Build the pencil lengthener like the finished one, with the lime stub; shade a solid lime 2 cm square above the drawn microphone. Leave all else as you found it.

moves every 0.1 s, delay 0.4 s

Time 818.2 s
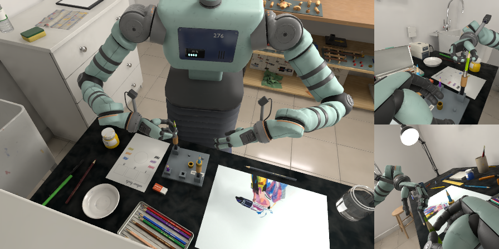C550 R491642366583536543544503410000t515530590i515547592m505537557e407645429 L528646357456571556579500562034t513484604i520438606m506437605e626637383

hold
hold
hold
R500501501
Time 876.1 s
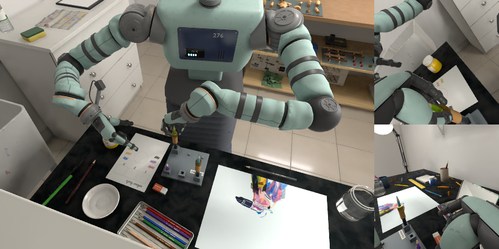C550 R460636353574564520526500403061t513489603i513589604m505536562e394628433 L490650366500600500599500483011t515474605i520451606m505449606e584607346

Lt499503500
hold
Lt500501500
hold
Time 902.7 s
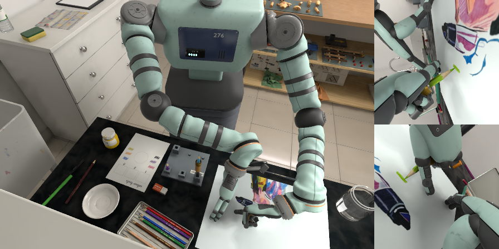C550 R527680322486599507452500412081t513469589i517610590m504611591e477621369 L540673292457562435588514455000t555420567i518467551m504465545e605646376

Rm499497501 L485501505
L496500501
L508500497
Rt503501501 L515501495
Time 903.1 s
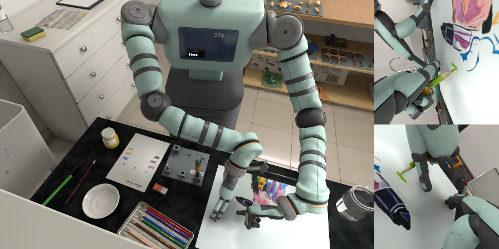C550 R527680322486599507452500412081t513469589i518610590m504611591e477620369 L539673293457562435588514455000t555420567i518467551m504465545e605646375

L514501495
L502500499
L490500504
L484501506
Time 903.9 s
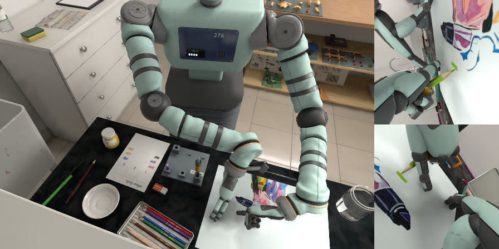C550 R527680322487599507452500412081t513469589i518610590m503610591e477620369 L539673292457562435588514454000t555420567i518467551m504465545e606645375

Ri502497501m499499502 L514501496
L503500500
L490500503
L483501505
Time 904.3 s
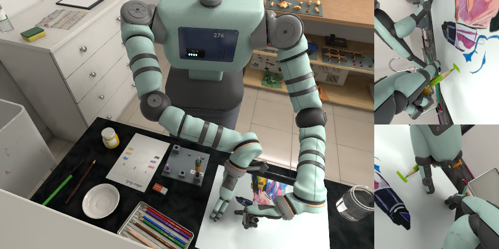C550 R527680322487599507452500412081t513469589i518610590m503610591e477620369 L540673292457562435588514454000t555420567i518467551m504465545e605645375

Ri501498502 L484501505
L496500502
Ri501499502 L509500497
L515501495
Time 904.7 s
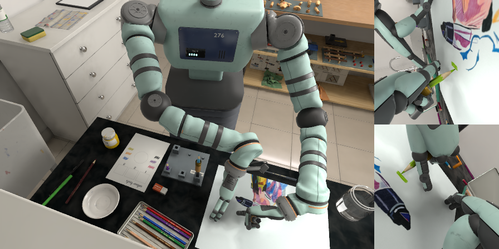C550 R527680322486599507452500412081t513469589i519609589m503610591e477620369 L539673292457562435588514454000t555420567i518467551m504465545e605645375

Ri500499502 L514501495
Rm500499501 L502500499
L490500503
Rm500499500 L484501506
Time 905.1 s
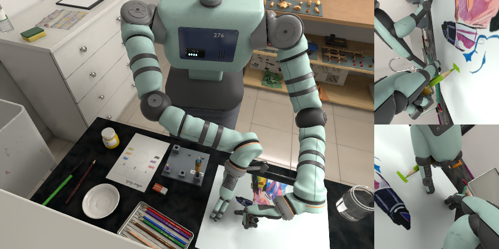C550 R527680322486599507452500412081t513469589i519610590m503611591e477620369 L540673292457562435588514454000t555420567i518467551m504465545e605645375

Ri500498501 L484501506
L496500501
L509500497
L515500495
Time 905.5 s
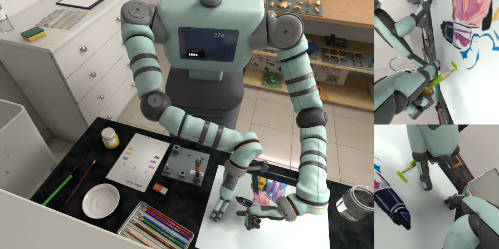C550 R527680322486599507452500412081t513469589i518610590m503611591e477620369 L539673292457562435588514455000t555420567i518467551m504465545e605645375

Rm501499501 L513501495
L502501499
L490500503
L484500506
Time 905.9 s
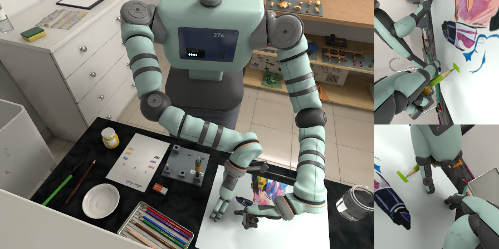C550 R527680322487599507452500412081t513469589i518610590m503610591e477620369 L540673292457562435588514455000t555420567i518467551m504465545e605646375

L484501506
L496501501
L509500497
Ri499497501 L515500495
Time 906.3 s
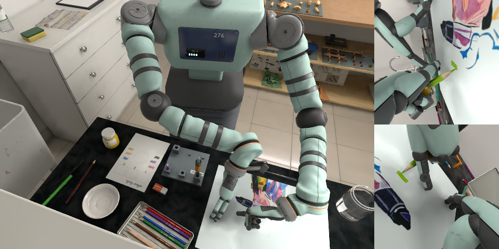C550 R527680322487599507452500412081t513469589i518610590m503611591e477620369 L539673292457562435588514455000t555420567i518467551m504465545e605645375

L514501495
L502501499
Ri499498502m501500501 L490500503
L483500505
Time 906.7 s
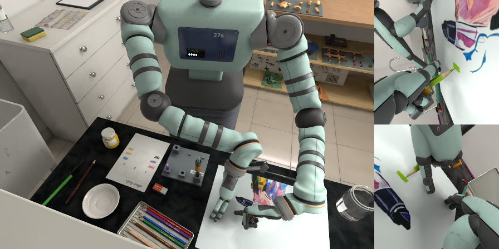C550 R527680322487599507452500412081t513469589i519610590m503610591e477620369 L540673292457562435588514455000t555420567i518467551m504465545e605646375

L484501505
L496500502
L509500497
L515501494
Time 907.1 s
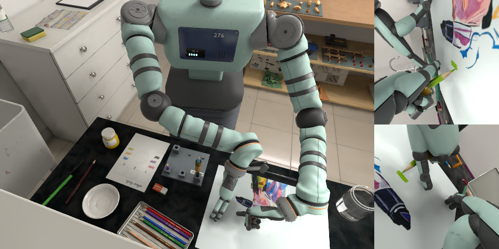C550 R527680322487599507452500412081t513469589i518610589m503611591e477620369 L538673292457562435588514455000t555420567i518467551m504465545e604646375

L514500495
Rt504500501 L502500499
L491500503
L490500503
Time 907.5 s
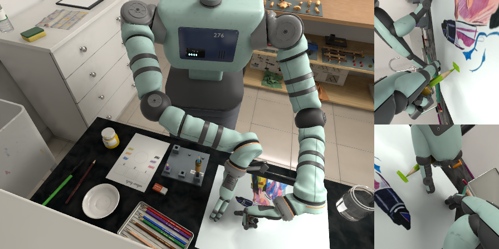C550 R527680322487599507452500412081t513469589i518610589m503611591e477620369 L539673292457562435588514454000t555420567i518467551m504465545e604646375

Rt504501500m502500501
L498500501
hold
hold
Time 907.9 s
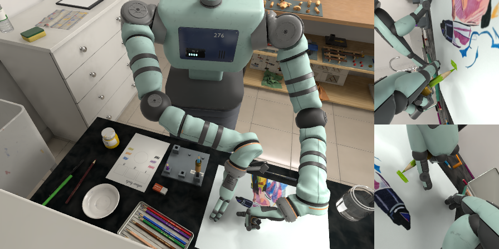C550 R527680322487599507452500412081t513469589i518610590m503611591e477620369 L540673291457562435588514455000t555420567i518467551m504465545e605645375

Rt503501501 L492500503
L487500504
L496500501
L509500497
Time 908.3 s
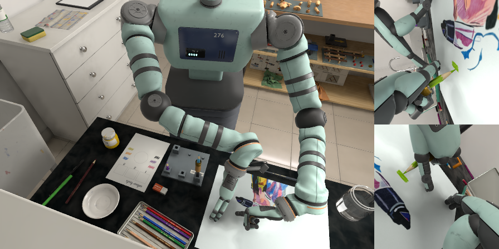C550 R527680322486599507452500412081t514469588i518610590m503611591e477621369 L539673292457562435588514454000t555420567i518467551m504465545e605645375

L515500495
L514500495
Rm502500500 L502500499
L490500503
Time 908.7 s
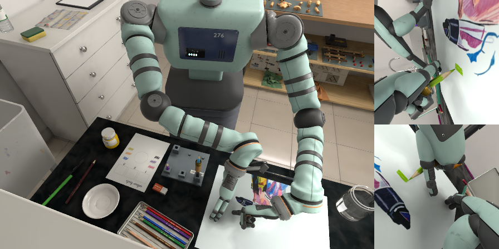C550 R527680322486599507452500412081t514469588i518610590m504611591e477621369 L538673292457562435588514454000t555420567i518467551m504465545e604646375

L484500506
L485500505
L496500501
L508500497
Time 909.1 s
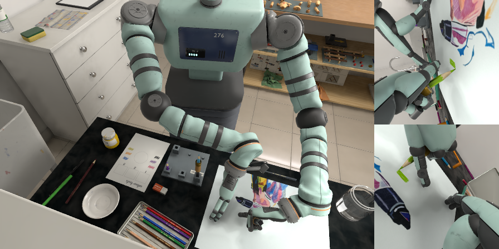C550 R527680322486599507452500412081t513469588i518610590m503611591e477621369 L541673291457562435588514454000t555420567i518467551m504465545e605645374

Rm501499501 L515500495
Rt503501502i500498502 L514500495
L502500499
L489500504
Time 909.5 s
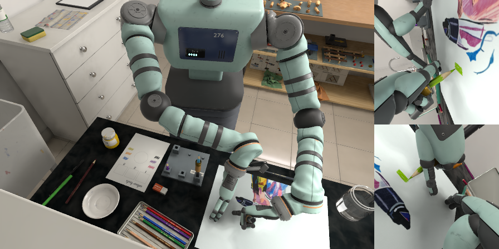C550 R527681322486599507452500412081t514469588i518610590m504611591e477621369 L538673292457562435588514454000t555420567i518467551m504465545e604646375

L484500506e497502500
L485500505
L496500501
L508500497
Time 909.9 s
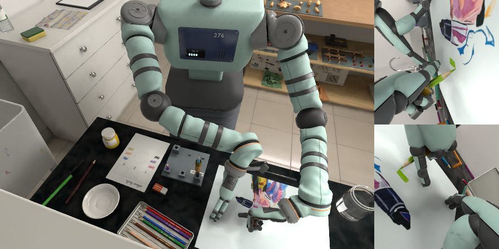C550 R527680322487599507452500412081t513469589i518610590m504611591e477620369 L541673291457562435588514454000t555420567i518467551m504465545e605645374

L515500495
L514500495
L502500499
L490500504
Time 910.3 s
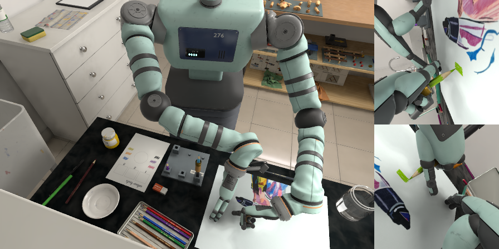C550 R527680322487599507452500412081t514469589i518610590m504611591e477620369 L538673291457562435588514455000t555420567i518467551m504465545e605645374

L484500506
L485500505
L496500501
Rm501498501 L508500497
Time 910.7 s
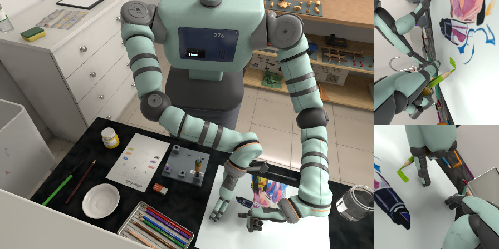C550 R527680322487599507452500412081t513469589i518610590m504611591e477620369 L540673291457562435588514454000t555420567i518467551m504465545e605645374

L515500495
Rt502501501 L514500495
L502500499
L489500504
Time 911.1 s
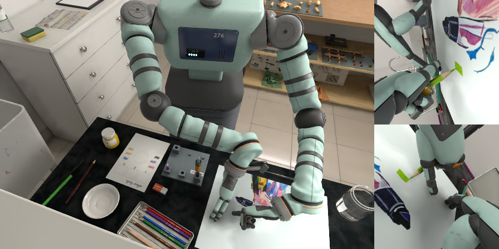C550 R527680322487599507452500412081t514469589i518610590m504611591e477620369 L537673292457562435588514454000t555420567i518467551m504465545e604645374

L484500506
L485500505
L496500501
L509500497
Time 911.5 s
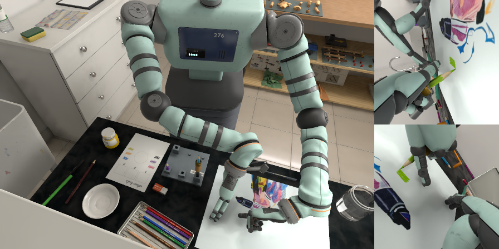C550 R527680322487599507452500412081t513469589i517610590m503611591e477620369 L541673290457562435588514455000t555420567i518467551m504465545e605644374

Ri501497502 L515500495
L514500495
Rt503501501 L502500500
Rm501498502 L490500504
